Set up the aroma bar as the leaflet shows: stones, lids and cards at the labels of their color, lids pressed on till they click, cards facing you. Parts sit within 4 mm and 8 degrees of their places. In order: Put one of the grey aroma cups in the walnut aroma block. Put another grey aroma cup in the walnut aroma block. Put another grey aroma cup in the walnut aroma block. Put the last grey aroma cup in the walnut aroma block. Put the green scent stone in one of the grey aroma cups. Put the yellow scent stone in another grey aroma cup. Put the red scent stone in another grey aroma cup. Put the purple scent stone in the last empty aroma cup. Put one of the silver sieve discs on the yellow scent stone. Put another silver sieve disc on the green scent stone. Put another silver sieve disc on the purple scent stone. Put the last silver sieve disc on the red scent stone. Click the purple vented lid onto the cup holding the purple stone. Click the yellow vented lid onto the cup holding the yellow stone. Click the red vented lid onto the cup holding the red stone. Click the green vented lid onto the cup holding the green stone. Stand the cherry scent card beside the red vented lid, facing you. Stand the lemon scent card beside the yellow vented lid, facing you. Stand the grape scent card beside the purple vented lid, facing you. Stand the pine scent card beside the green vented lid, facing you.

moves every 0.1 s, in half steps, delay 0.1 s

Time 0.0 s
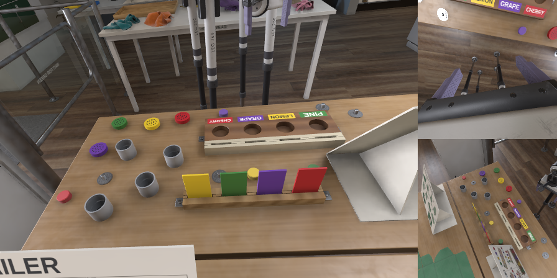C543 R536559425500600500408500462110e616530456

hold
B500498500
B502494500
B504487500
B505481500
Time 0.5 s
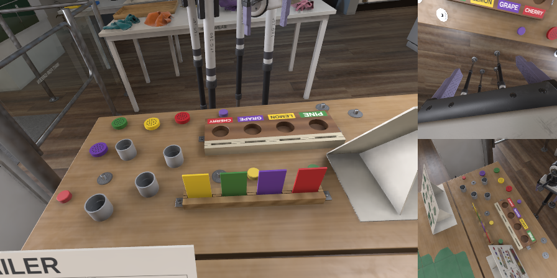C543 R535559424500600499408500462110e615530455

B507475500
B508470500
B509466500
B510463499
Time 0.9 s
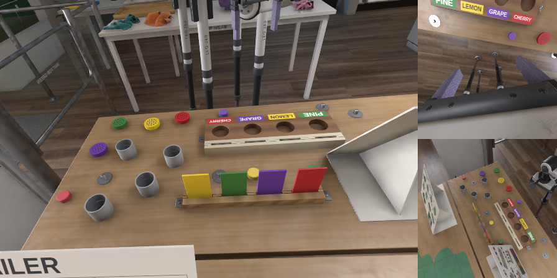C543 R525559417500600499408500462110e607530449

B511460499
B511458500
B511458500
B511460500
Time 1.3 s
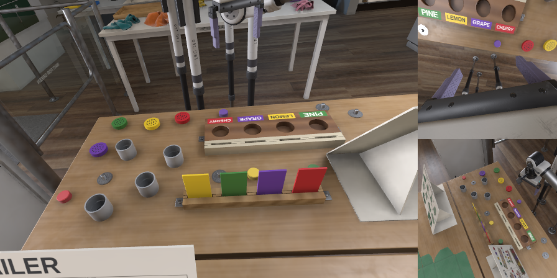C543 R511559406500600500408500462110e593530438

B511461500
B510464500
B509467499
B508472499
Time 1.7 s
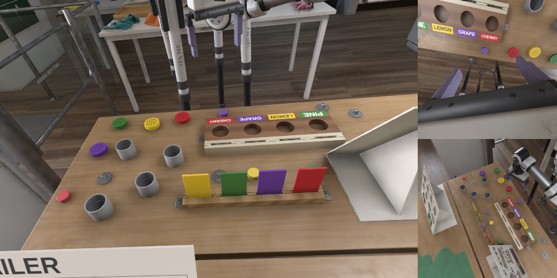C543 R497559395500600500407500462110e579530427

B506477500
B504483500
B503489500
hold
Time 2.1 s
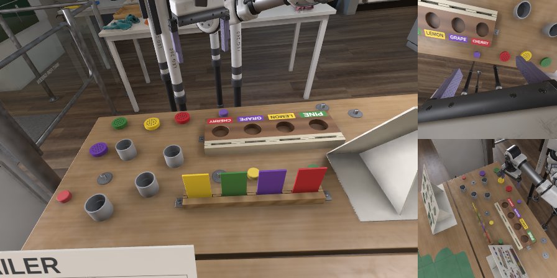C543 R489559389500600500407500462110e570530420

hold
hold
hold
hold
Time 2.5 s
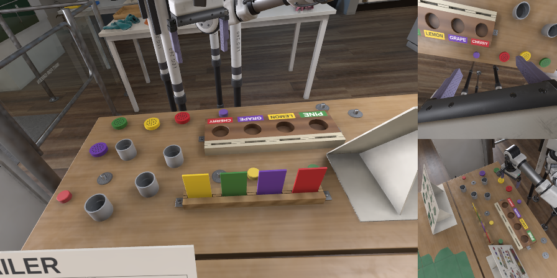C543 R489559389500600499407500462110e570530420

hold
hold
R481512493e490472502
R457528485502502500500e475462486
R435542475502504500500e458476457
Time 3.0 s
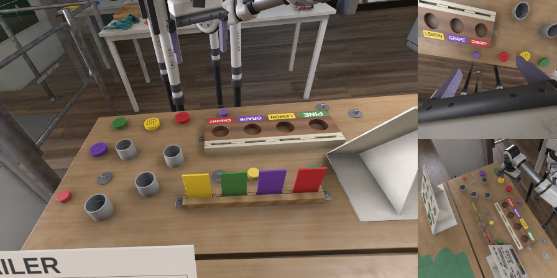C543 R488560388500600500407500462110e569528420

R419554468500506500462
R410560465
R409558466498504500500
R409558466498506500500
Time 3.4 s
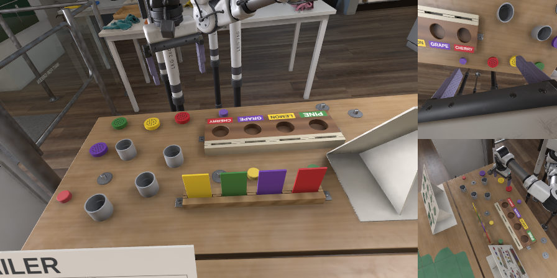C543 R472571382500600501406501465110e558525408

R409560466500506502500
R409560466500504502500
R409560466498504500500
R409560466498506500500
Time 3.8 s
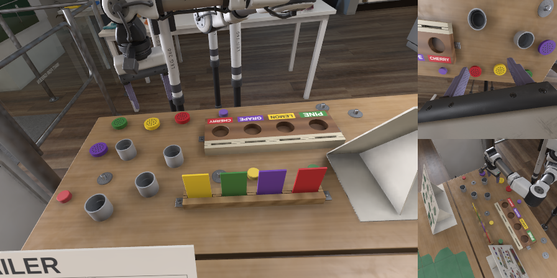C543 R452583375500600501405501469072e541528393

R411562467498506502500
R419564470498504502500
R432562473
R454552482498502500500
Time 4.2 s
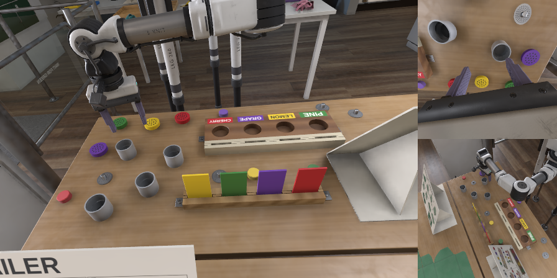C543 R433597369500600501404501472072e523535384

R474538490
R489520496
R498508498500500502500
hold
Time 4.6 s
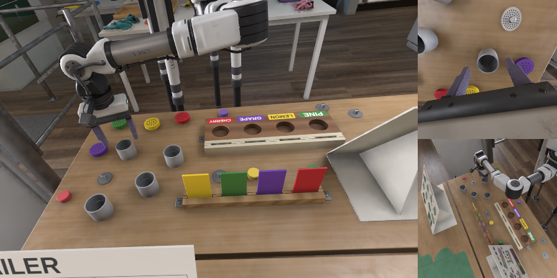C543 R427605366501600500404501473072e516539381

hold
R499518504
R499534506
R499538506
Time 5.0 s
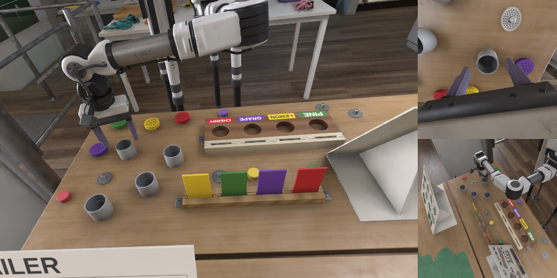C543 R427607366500600500404500473072e516540381

R500532502500500500462
R500520500
R500508500
R500502500
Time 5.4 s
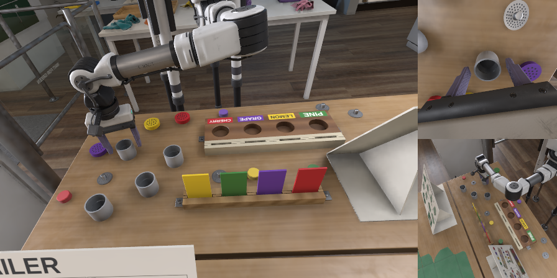C543 R427613367500600500404500473072e516544380

hold
hold
hold
hold
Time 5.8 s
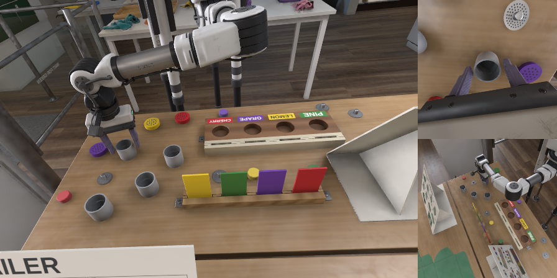C543 R427614367500600500404500473055e516544380

hold
R504480501
R511458502
R531440505500502500500
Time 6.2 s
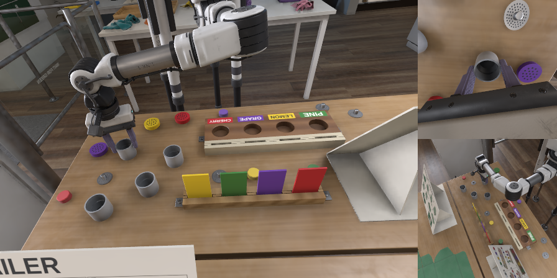C543 R427612367500600500404500473049e516543380

R554438509
R577450511500502500500
R592468514
R598482515502502498500
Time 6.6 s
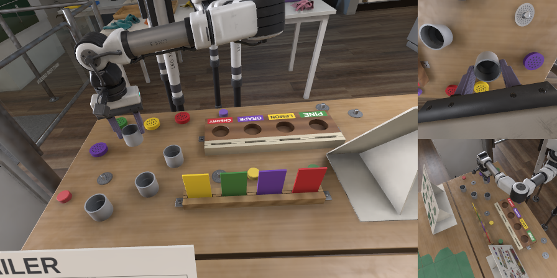C543 R438600368500600500403500474049e527536385

R600492517502504498500
R602496516
R602498516500502500500
R602498514500502500500
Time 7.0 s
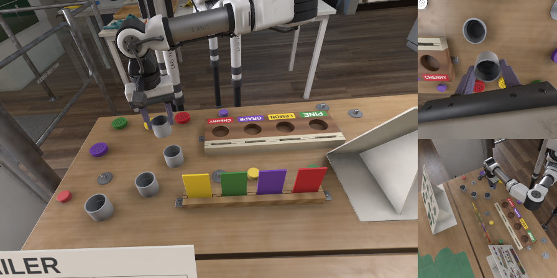C543 R459598372500600500403500476049e547535395

R602498514
R602500516502502500500
R598502515502504500500
R588510513
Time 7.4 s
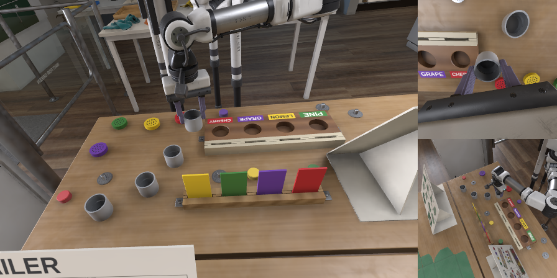C543 R481597375500600500402500478049e565537411

R571518512
R546524508
R521524502
R506516501
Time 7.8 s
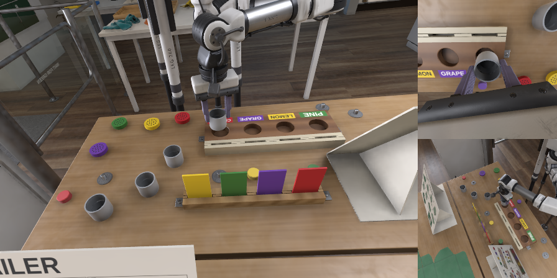C543 R497601377500600501402500479049e575540424

hold
R500500500
hold
hold
R498502500
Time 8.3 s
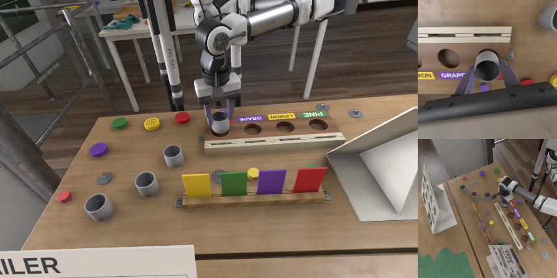C543 R498603377500600501402500479049e575541424

R498506502
R498508502
R500510502
R500510500
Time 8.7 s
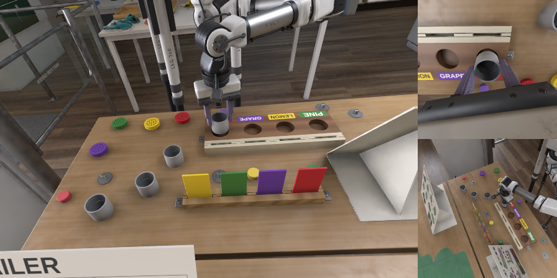C543 R497604378500600501402500479049e575541424

R500510500
R500510500
R500510500
R500508500
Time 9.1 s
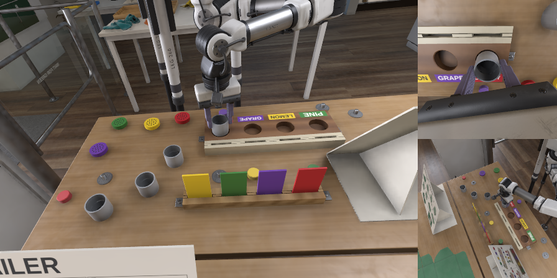C543 R497606378500600501402500479049e575542424

R500508500
R500510500
R500510500
R500510500
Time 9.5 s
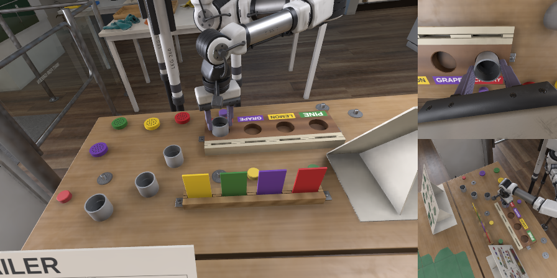C543 R497609378500600501402500479049e575543424

R500510500
R500510500
R500508500498500500513
R500506500
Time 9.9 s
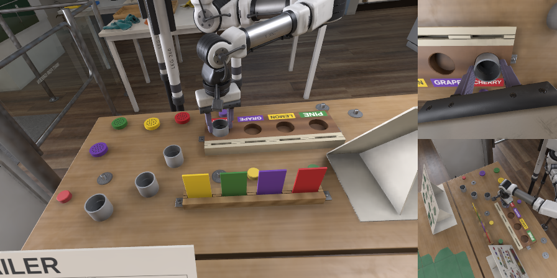C543 R497611378500600501402500479049e575544423

hold
R500502500
hold
hold
hold
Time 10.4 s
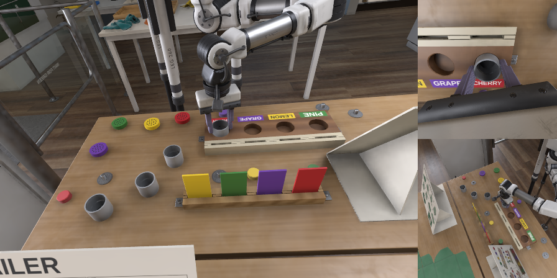C543 R497611378500600500402500479051e576545424

hold
hold
R498478498
R493454495
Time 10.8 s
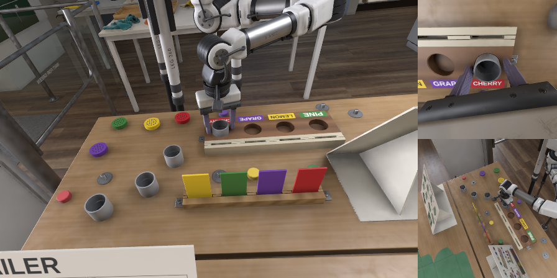C543 R497611378500600500402500479062e576545424

R477440486500502500500
R457438475502502500510
R434456461502502500500
R420478449
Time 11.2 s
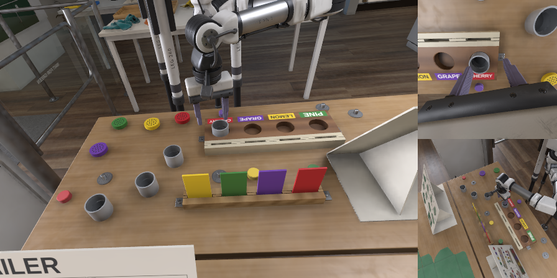C543 R491599374500600500402500480062e572539419

R411500445500502500500
R411512445
R420522451498502500500
R431528457498502500500
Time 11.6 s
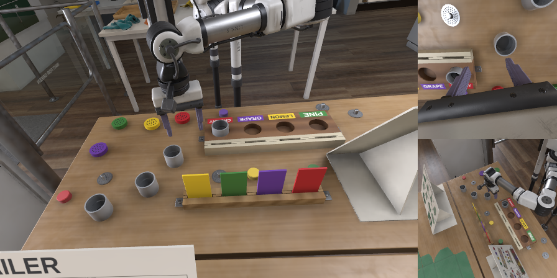C543 R472599362500600501402500481072e556538402

R454532472
R477530484
R493518495
R498506498
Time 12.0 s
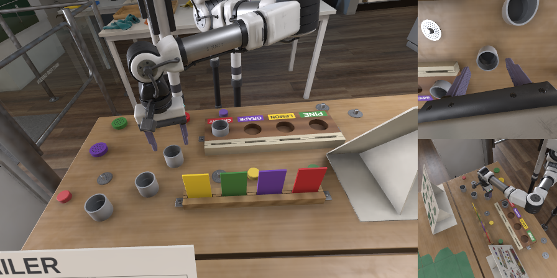C543 R463605357500600501402500482072e547541393

hold
hold
R502518500
R502536498
R500540498
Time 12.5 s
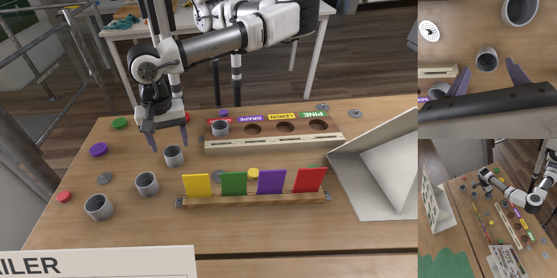C543 R463607357500600500402500482072e547542393

R500534500500500500462
R500520500
R500508500
hold
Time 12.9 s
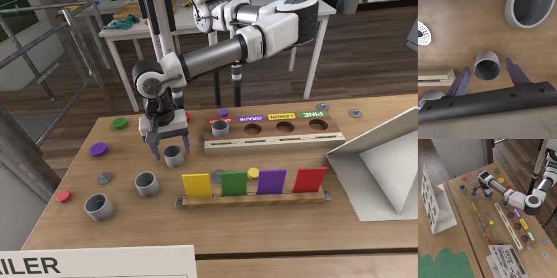C543 R463614357500600500402500482072e546545392

hold
hold
hold
hold
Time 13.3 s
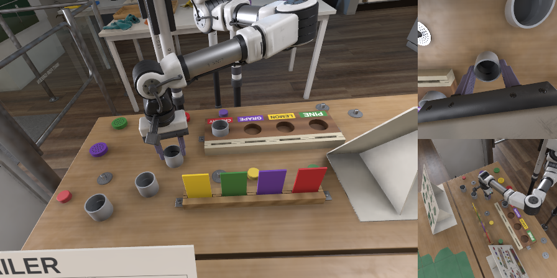C543 R463614357500600500402500482048e546545392

hold
R504478501
R511454504
R528434511500502500500
R550426519
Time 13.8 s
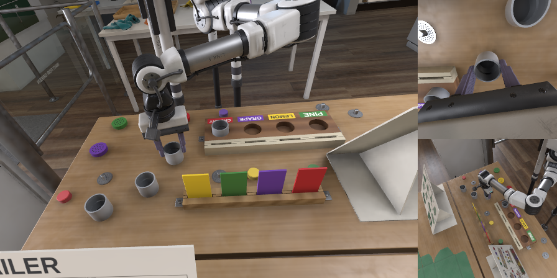C543 R464609357500600500402500482048e547543394

R574440527
R589460533
R598478535
R602488537
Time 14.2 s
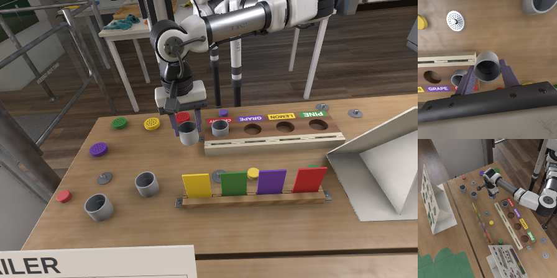C543 R479597362500600500401500483048e560537405

R602494537
R600496537500502500500
R600502539
R598508537
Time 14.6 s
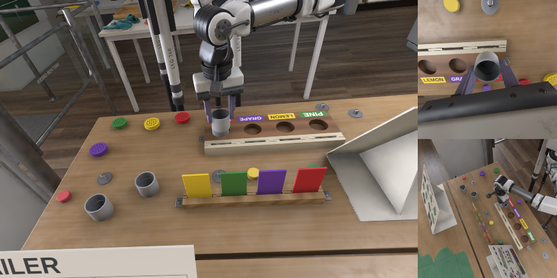C543 R501595370500600500401500483048e574537424

R587522531
R569534524
R541538513
R517534505
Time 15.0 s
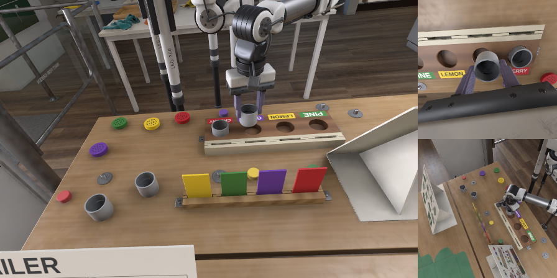C543 R519599377500600500401500484048e583542442

R502522502
hold
hold
R500498500
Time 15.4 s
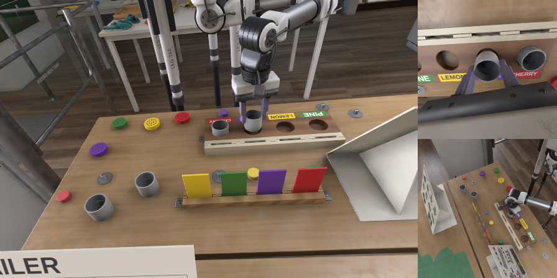C543 R521604378500600500401500484048e584544444

R500500500
R500504500
R500508498
R500510498
R502512500
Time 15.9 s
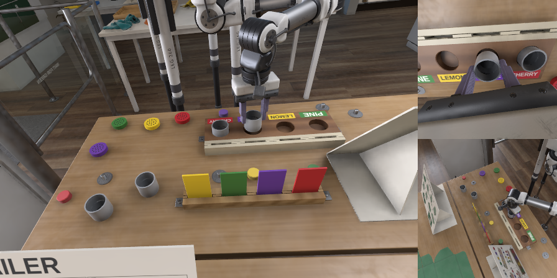C543 R521605378500600500401500484048e584545444

R502512500
R500510500
R500510500
R500510500
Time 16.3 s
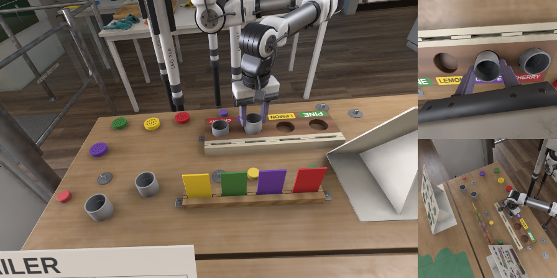C543 R522607377500600500401500484048e584546444

R500510500
R500510500
R500512500
R500510500500500500514
